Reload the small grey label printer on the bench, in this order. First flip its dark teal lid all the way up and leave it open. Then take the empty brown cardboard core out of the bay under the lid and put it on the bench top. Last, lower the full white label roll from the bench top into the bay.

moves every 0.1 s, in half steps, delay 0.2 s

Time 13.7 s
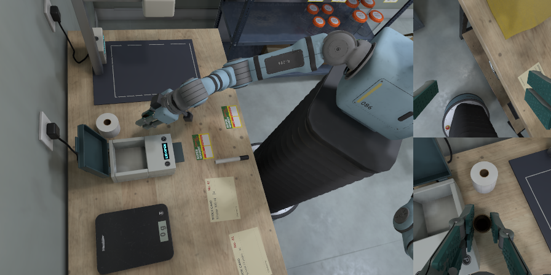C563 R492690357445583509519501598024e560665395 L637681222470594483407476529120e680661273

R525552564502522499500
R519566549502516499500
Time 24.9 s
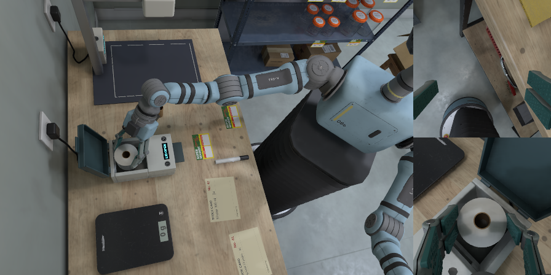C563 R478701327466582454419500559071e552670373 L637710222471594483407476529120e680690273

R500510500
hold
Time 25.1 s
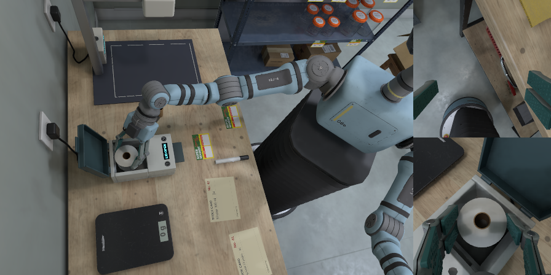C563 R478704327466582454419500559071e552672374 L637710222471594483407476529120e680690273

R500502500
hold
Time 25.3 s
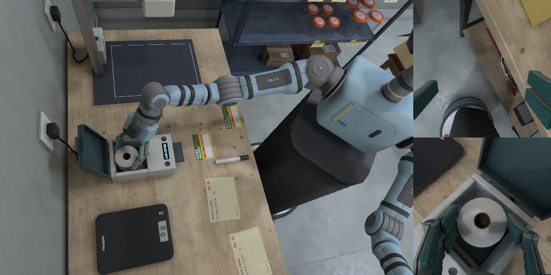C563 R478705327466582454419500559071e552672374 L637710222470594483407476529120e680690274

hold
R500500500500500500510
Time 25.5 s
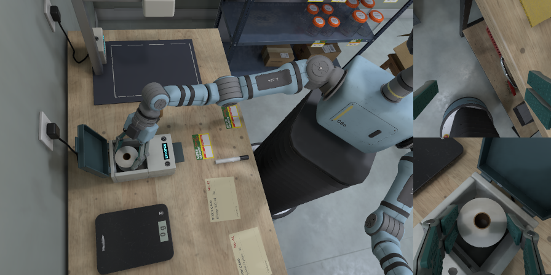C563 R478705327466582453419500559071e552672374 L637710222470594483407476529120e680690274

R500500500500500500504
hold
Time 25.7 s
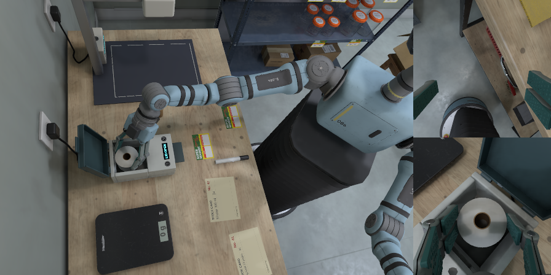C563 R478705327466582453419500559071e552672374 L637710222470594483407476529120e680690274

hold
R500496500
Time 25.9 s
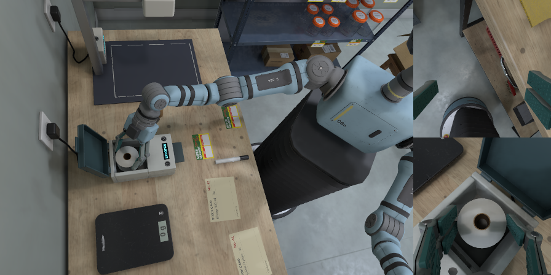C563 R478705327466582453419500559075e552672374 L637710222470594483407476529120e680690274

R500492500
R500480500
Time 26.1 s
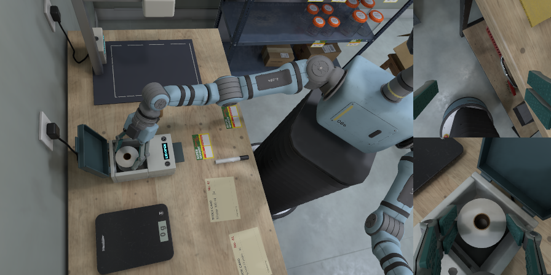C563 R478705327466582453419500559075e552672374 L637710222470594483407476529120e680690274

R500468500
R504454502500498500500
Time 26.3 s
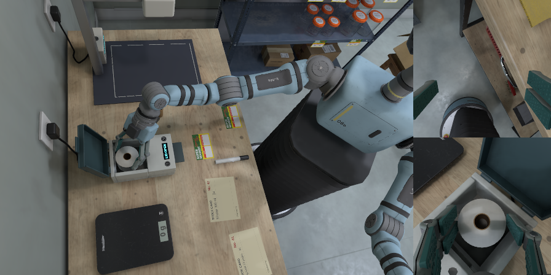C563 R478704327466582454419500559075e552671374 L637710222471594483407476529120e680690274

R515444506502498499500
R533436512502498499500
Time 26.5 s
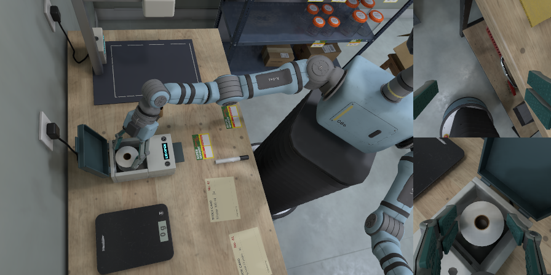C563 R478699327466582453419500559075e552669374 L637710222471594483407476529120e680690274

R554438523502498499500
R572446532503496498540
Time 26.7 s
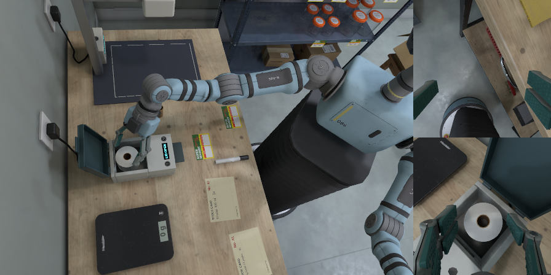C563 R481693328466582454419500558075e551669375 L637710222471594483407476529120e680690274

R583454536503494495540
R580464533503494495540
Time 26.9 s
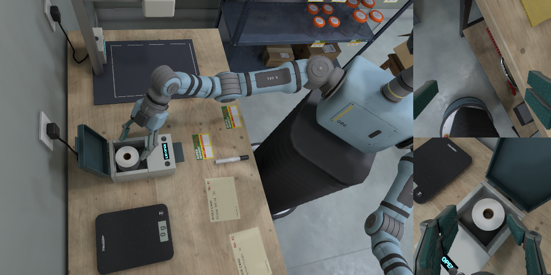C563 R488686331466582454419499558076e551673380 L637710222471594483407476529120e680690273

R558476525502494493531
R537488514
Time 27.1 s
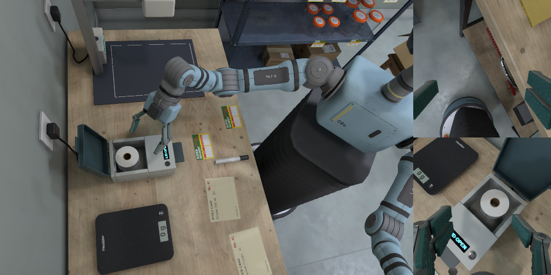C563 R496682335467583455418498557106e551675387 L637710222471594483407476529120e680690273

R515496506501496494500
hold
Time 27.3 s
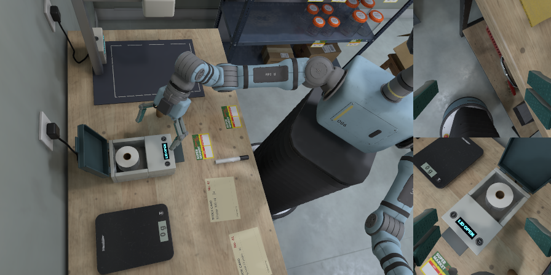C563 R500680336468583455417499556120e551675389 L637710222470594483407476529120e680690273

hold
hold
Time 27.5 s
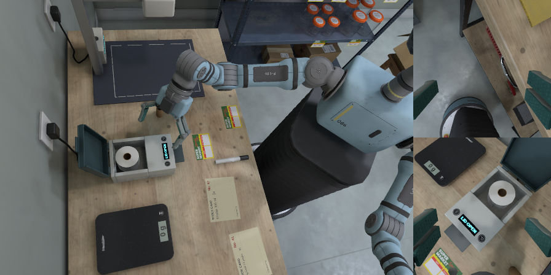C563 R501680336469584455417499555120e551675390 L637710222470594483407476529120e680690273

hold
hold
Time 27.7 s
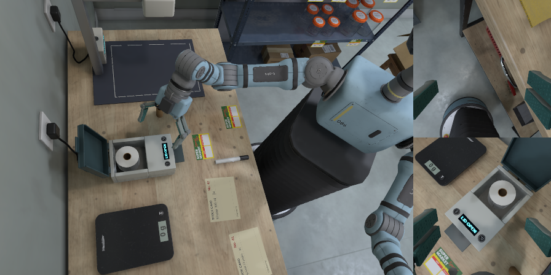C563 R501680336470584454416500555120e551674390 L637710222471594483407476529120e680690273

hold
hold
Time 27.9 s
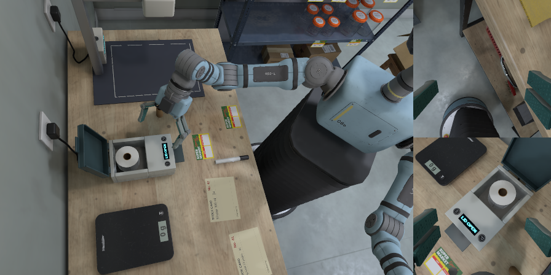C563 R501680336470584454416500555120e551674390 L637710222471594483407476529120e680690273

hold
hold
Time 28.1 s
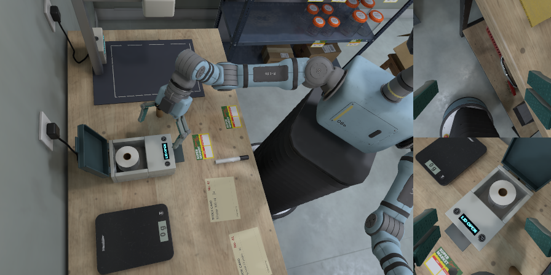C563 R501680336470584454416500555120e551674390 L637710222470594483407476529120e680690274

hold
hold
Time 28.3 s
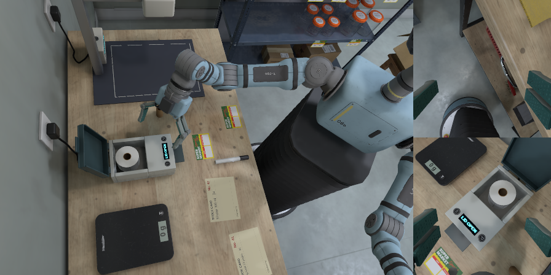C563 R501680336470584454416500555120e551674390 L637710222471594483407476529120e680690274

hold
hold
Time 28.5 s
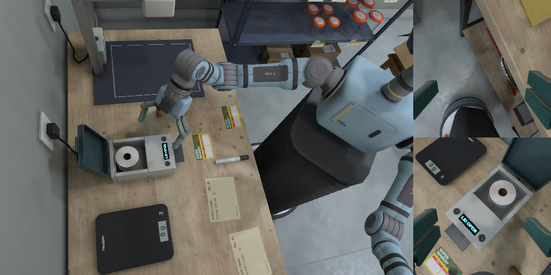C563 R501680336470584454416500555120e551674390 L637710222471594483407476529120e680690274

done
